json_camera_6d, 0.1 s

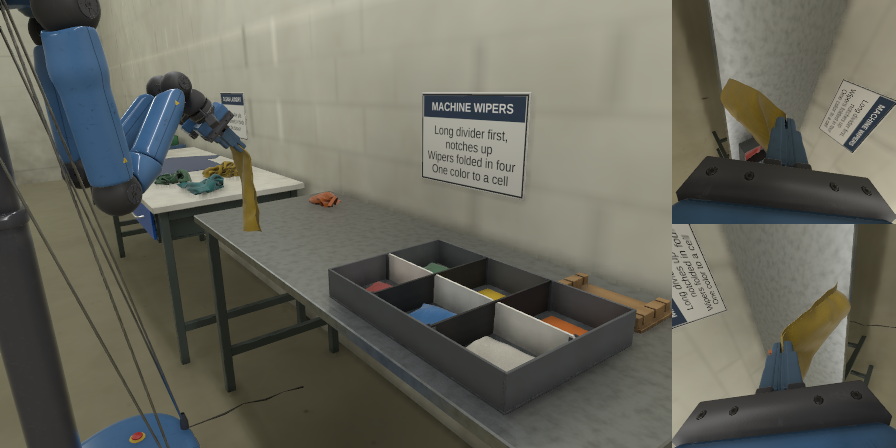R -265 -213 1331, 57 55 62, -59 79 -16, 3. L -319 -234 1414, 71 60 36, 58 -80 16, 2. Base. Camera 512, -5 -96 -29
{"right": {"position": [-0.265, -0.213, 1.331], "rotation": [0.574, 0.275, -0.771, -0.591, 0.791, -0.158], "gripper": 0.003}, "left": {"position": [-0.319, -0.234, 1.414], "rotation": [-0.386, -0.098, 0.917, 0.583, -0.796, 0.161], "gripper": 0.002}, "base": [0.000, 0.000, 0.000]}

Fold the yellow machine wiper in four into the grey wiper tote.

{"right": {"position": [-0.264, -0.213, 1.331], "rotation": [0.574, 0.276, -0.771, -0.592, 0.791, -0.158], "gripper": 0.000}, "left": {"position": [-0.319, -0.234, 1.414], "rotation": [-0.386, -0.097, 0.917, 0.583, -0.796, 0.161], "gripper": 0.000}, "base": [0.003, -0.010, 0.000]}
